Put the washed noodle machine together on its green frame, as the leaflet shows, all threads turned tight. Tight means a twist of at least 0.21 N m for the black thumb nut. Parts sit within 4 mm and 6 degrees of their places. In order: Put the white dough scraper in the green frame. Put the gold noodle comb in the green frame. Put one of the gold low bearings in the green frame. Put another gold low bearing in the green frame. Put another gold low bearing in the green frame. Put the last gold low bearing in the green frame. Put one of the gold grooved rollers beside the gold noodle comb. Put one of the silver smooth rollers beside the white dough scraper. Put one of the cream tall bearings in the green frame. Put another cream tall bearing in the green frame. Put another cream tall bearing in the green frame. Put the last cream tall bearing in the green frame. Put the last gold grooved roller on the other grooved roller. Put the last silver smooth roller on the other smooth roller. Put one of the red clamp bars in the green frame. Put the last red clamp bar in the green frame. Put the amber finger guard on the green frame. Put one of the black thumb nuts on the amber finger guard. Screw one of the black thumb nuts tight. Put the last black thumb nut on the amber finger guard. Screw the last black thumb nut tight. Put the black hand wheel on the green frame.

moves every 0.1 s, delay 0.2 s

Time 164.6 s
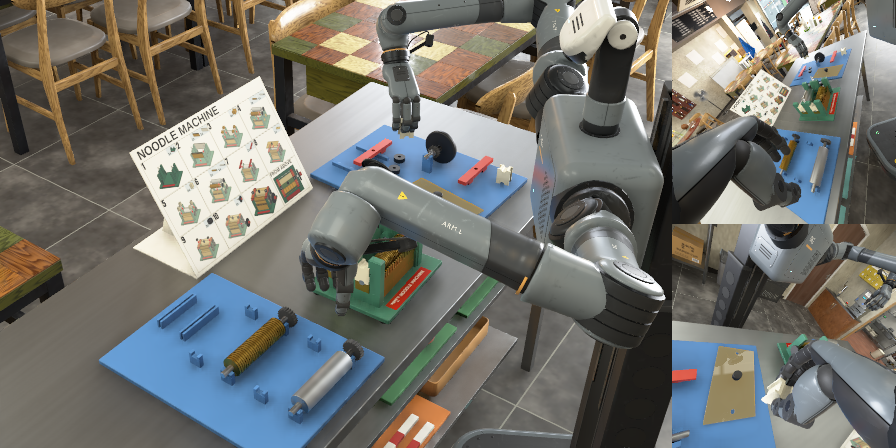C536 R545743675500600501521501402019t516530623i525565624m506565624r486559621e621679689 L504708486500600500525500403041t516482624i526425625m506424624r485425621e591677444

R499495473500473499500
R499495473500473500500e476488495
R499495473499473500500
R499495473500473500500
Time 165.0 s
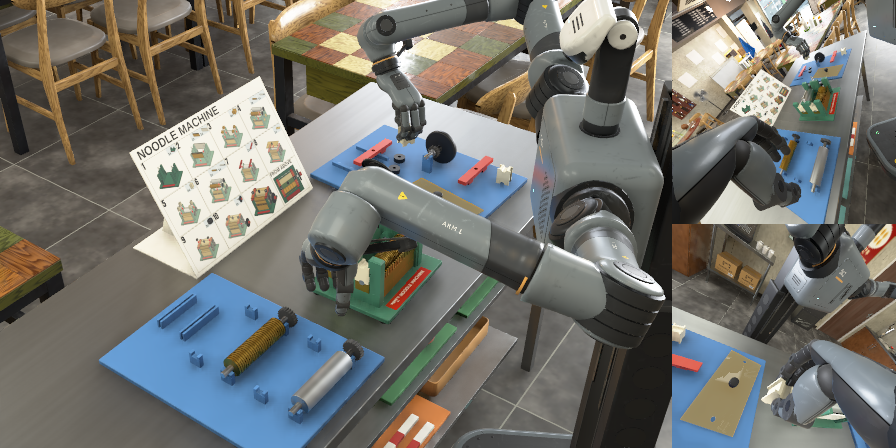C536 R544741663500600501559501419019t516530623i525565624m506565624r486559621e611675689 L504708486500600500525500403041t516482624i526425625m506424624r485425621e591677444

R499496474500474499500
R498495474500474499500
R499495473500473500500
R499495473500473500500
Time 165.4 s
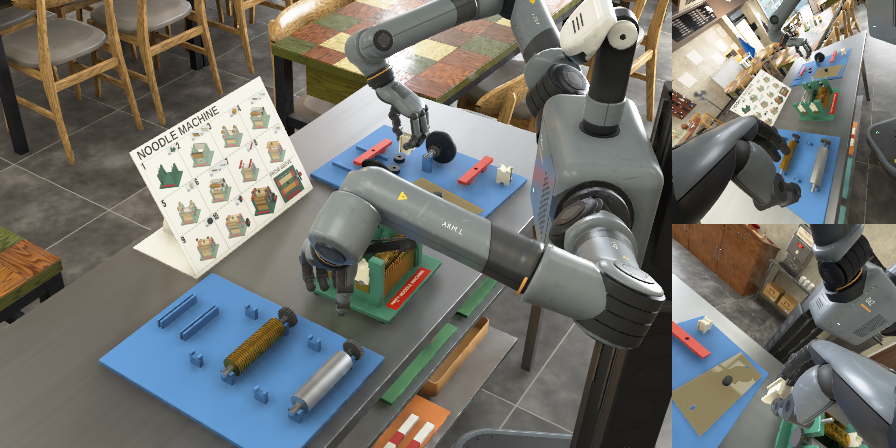C536 R543739651500600501587501450019t516530623i525565624m506565624r486559621e600670686 L504708486500600500525500403041t516482624i526425625m506424624r485425621e591677444

R499495473499473500500e476488486
R499495474499473500500e477487485
R499495474500473500500e477489484
R498495473500473500500
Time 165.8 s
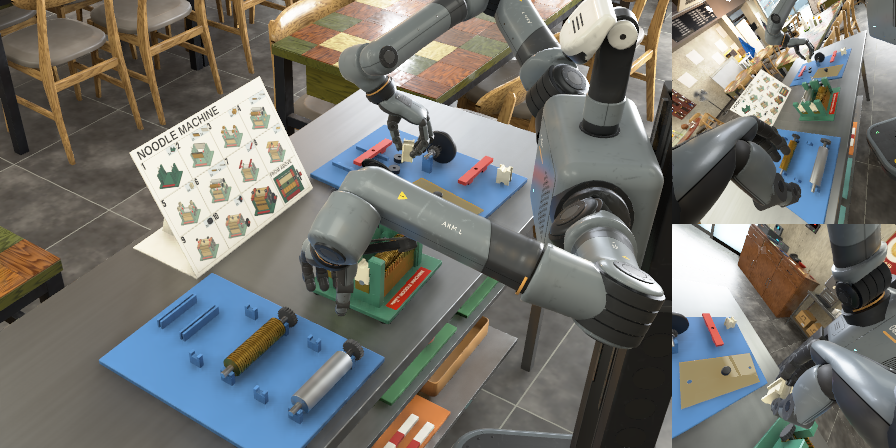C536 R542737639499600500599501490019t516530623i525565624m506565624r486559621e589666681 L504708486500600500525500403041t516482624i526425625m506424624r485425621e591677444

R498496473500473500500
R499496474500473500500
R499496474500473500500e482491480
R499497473499473500500e482491479
